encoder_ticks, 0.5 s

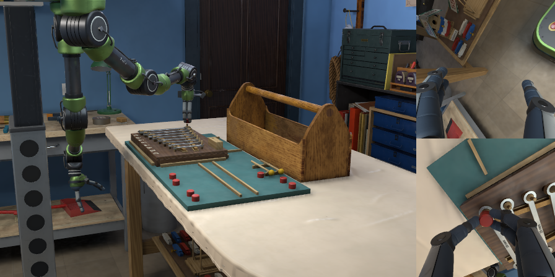R joints -41 51 47 16 -64 152, 602 268 1066, -2 -5 -100, -41 -91 5, 15, tips 0 -18 145, 12 15 146, -12 14 146. L joints 87 -5 59 -3 -71 -63, 161 452 664, 54 2 -84, -74 -47 -49, 126, tips 0 75 145, 12 -74 147, -12 -74 147. Torso joints 753. Base. Camera -150 -1919 1528, 35 91 -23, 93 -36 0
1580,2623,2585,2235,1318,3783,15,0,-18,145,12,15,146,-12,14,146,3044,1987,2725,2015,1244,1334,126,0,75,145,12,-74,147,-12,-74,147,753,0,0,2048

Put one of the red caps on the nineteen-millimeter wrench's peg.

1579,2612,2600,2234,1314,3785,1,0,-7,140,12,7,143,-12,6,143,3043,1987,2725,2015,1244,1334,126,0,75,145,12,-74,147,-12,-74,147,753,0,0,2048
